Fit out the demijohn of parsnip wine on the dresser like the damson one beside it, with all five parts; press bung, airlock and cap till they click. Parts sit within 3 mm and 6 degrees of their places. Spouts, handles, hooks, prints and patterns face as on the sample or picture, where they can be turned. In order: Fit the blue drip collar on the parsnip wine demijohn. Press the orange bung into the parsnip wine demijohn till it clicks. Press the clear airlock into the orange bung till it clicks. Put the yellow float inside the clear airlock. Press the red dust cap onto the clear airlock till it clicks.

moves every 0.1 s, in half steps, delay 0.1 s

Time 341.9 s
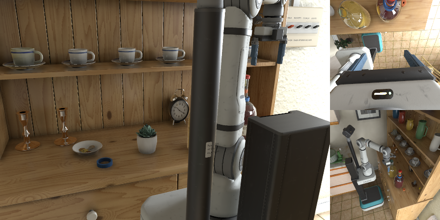C518 R593538507500600500592500540110e545487428

hold
B500500502
B499500506
B498500513
B497500523
B496500533
R498500500 B495500541
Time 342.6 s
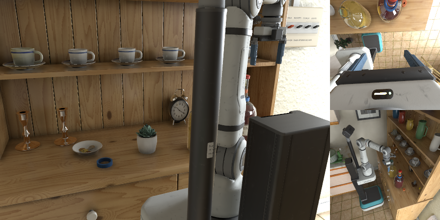C518 R592538507500600500591500541110e545487427

B494500551
B493500559
R500500502 B492500568
B492500576
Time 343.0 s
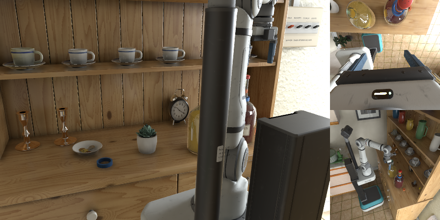C518 R584538508500600500587500549110e544487425

R498500502 B491499584
B490499591
B489499597
B489499602
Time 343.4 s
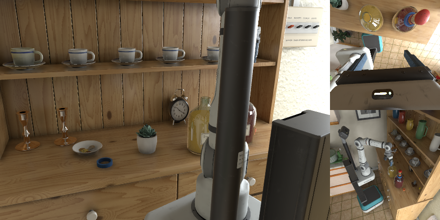C518 R570538509500600499579500562110e544487421

B489498609
R498500499500498500500 B487497615
B487498619
B487498622
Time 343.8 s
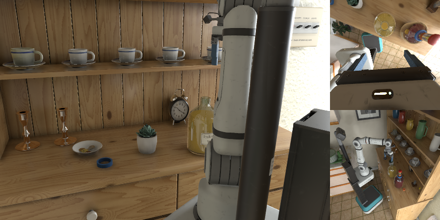C518 R551538508500600499564500577110e544487416

B487497627
B486496628
B487498626
B488499626
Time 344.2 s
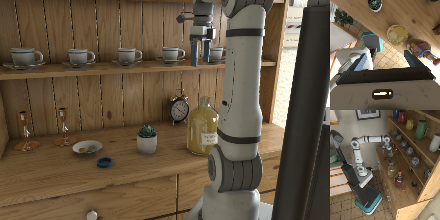C518 R530538501500600499542501591110e546487410

B485494624
B485494622
B488500612
B488498613
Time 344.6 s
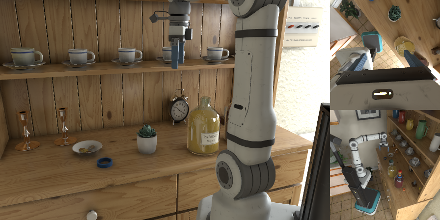C518 R510539488500600499516501599110e548487404

B486493606
B488497600
B490500597
R487498481 B487494592
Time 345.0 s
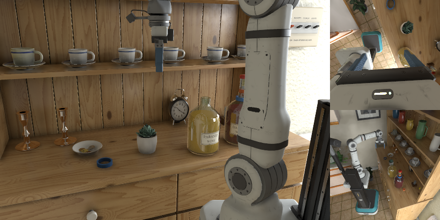C518 R493539470500600499490501599110e552487398

B487494585
B490500572
B491499574
R500498494 B492496569
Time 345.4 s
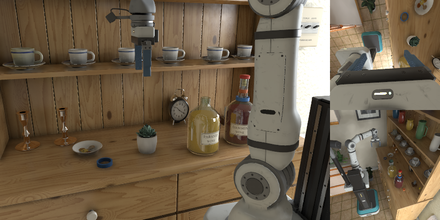C518 R483539451500600499468501595110e557487396

B494498566
B495499562
B494496557
B495496550
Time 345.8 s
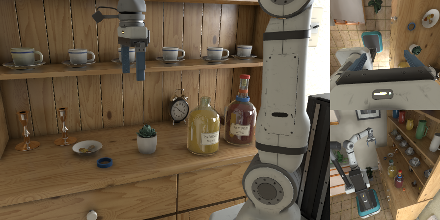C518 R479538436501600500454500589110e560487394

B497498542
R496500489500502500500 B497498537
R500500498 B497496529
B498497521
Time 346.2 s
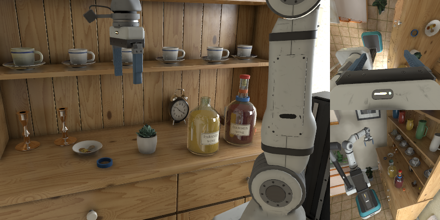C518 R477538427501600500446500584110e563487394

hold
B497497504
R499500504 B493497491
B487498476
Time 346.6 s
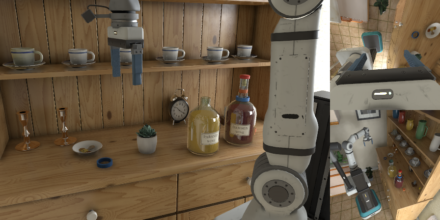C518 R477538425501600500444500583110e563487394

R503498503 B482498458
R502500500 B476499438
R501500504 B472500421
B467501406
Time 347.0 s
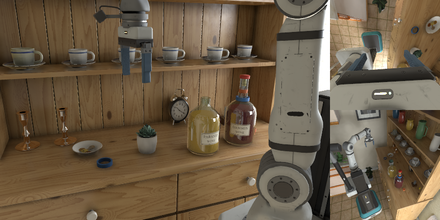C518 R484538433501600500447501585110e569487398

B464502393
R500500502 B461503382
B459504374
R504500500500502500500 B458505370
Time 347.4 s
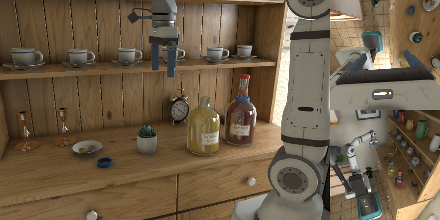C518 R503538456501600499462501592110e580487407

B457507365
B456509365
B457509370
B461507378
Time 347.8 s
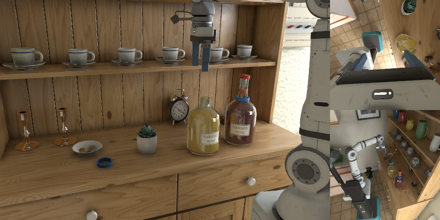C518 R535539483501600499487501599110e598487415

B462511386
R498500501 B461514405
B467509426
R494500501 B473506441
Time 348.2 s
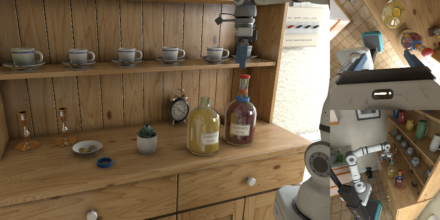C518 R574538502500600499515501599110e615487421

R488510515499498498500 B477510459
B481512474
B488510482
R493506510 B492511488
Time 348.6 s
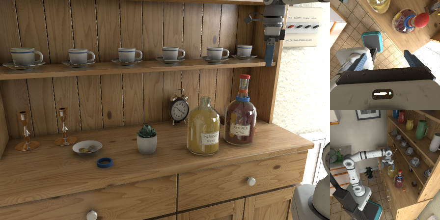C518 R597538508500600500528500596110e626487422

R495504506
hold
hold
hold
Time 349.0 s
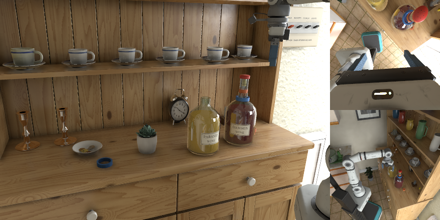C518 R599538509500600500530500596110e628487422

hold
hold
hold
hold
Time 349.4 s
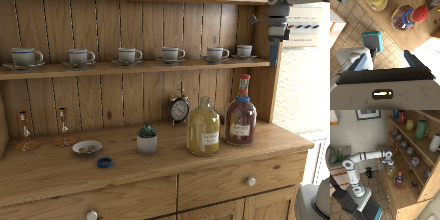C518 R599538509500600500530500596110e628487422

R479510496500502500468 B500500500
R458522492500504500500
R429536487501508502500
R411546483501510502500
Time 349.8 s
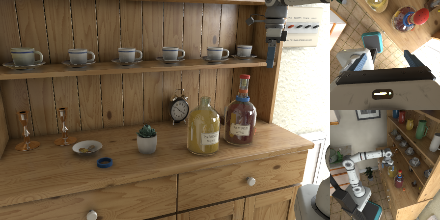C518 R595540509500600500531500595106e627487422

R399552477500510503500
R393554476500510503500
R393556476501512504500
R394554473501512504500
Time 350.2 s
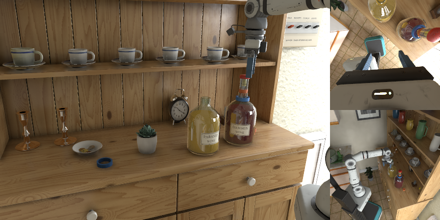C518 R577551505500600500537500593078e624487425

R394556473501512504500
R392556475501510504500
R395556475502510503500
R395556475502510503500
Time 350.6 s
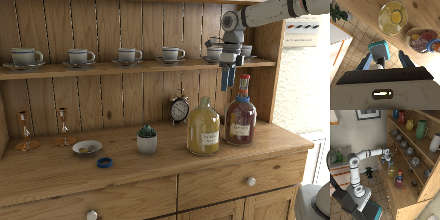C518 R555562499498600501545500589078e618488430

R395556475501512504500
R393558476501512504500
R393558476501510504500
R394556478502510506500
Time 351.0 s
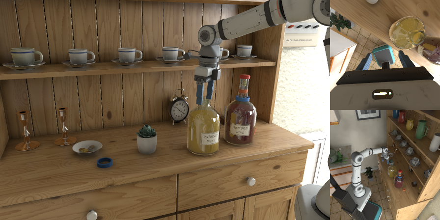C518 R535573494496600503552500586078e606491436

R394558478502510506500
R396558479502510503500
R394558481502510503500
R394558483502510503500
